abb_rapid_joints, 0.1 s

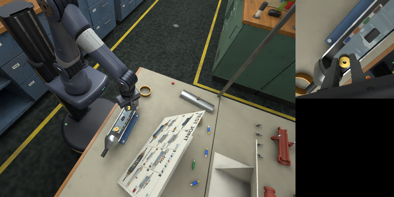R joints -1 25 101 0 54 -157, 439 10 107, 0 1 -100, -37 -93 -1, 21. Torso joints 455. Base. Camera 680 -304 785, -23 51 -83, 86 51 8
MoveAbsJ [-1.2,24.8,101.4,0.5,53.9,-157.1], vmax, fine, tool0;
g_MoveTo 20.7;
Set_torso [454.7];
Set_base [0.0,0.0,0.0];

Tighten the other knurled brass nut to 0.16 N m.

MoveAbsJ [-1.2,24.8,101.5,0.6,53.6,-150.1], vmax, fine, tool0;
g_MoveTo 13.4;
